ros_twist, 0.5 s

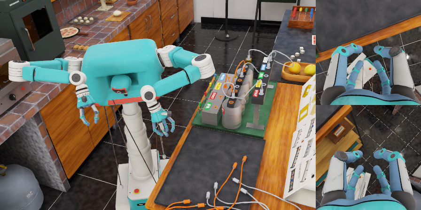R 451 -128 231, 57 19 -80, -34 -83 -44, 37, tips 0 -25 123, 24 0 123, 0 25 123, -25 0 123. L 456 212 124, 25 30 -92, 97 -6 24, 36, tips 0 25 123, 25 0 123, 0 -25 123, -25 0 123. Base. Camera 1611 230 1138, -81 -3 -59, 4 99 -11

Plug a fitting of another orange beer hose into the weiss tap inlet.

right_twist: {linear: {x: 0.001, y: 0.000, z: 0.000}, angular: {x: 0.00, y: 0.00, z: 0.00}}
right_gripper: {position: 0.037}
right_thumb: {thumb_x: 0.000, thumb_y: 0.000, thumb_z: 0.000}
right_index: {index_x: 0.000, index_y: 0.000, index_z: 0.000}
right_middle: {middle_x: 0.000, middle_y: 0.000, middle_z: 0.000}
right_ring: {ring_x: 0.000, ring_y: 0.000, ring_z: 0.000}
left_twist: {linear: {x: 0.002, y: 0.000, z: -0.001}, angular: {x: 0.00, y: 0.00, z: 0.00}}
left_gripper: {position: 0.036}
left_thumb: {thumb_x: 0.000, thumb_y: 0.000, thumb_z: 0.000}
left_index: {index_x: 0.000, index_y: 0.000, index_z: 0.000}
left_middle: {middle_x: 0.000, middle_y: 0.000, middle_z: 0.000}
left_ring: {ring_x: 0.000, ring_y: 0.000, ring_z: 0.000}
cmd_vel: {linear: {x: 0.301, y: -0.008}, angular: {z: -0.397}}
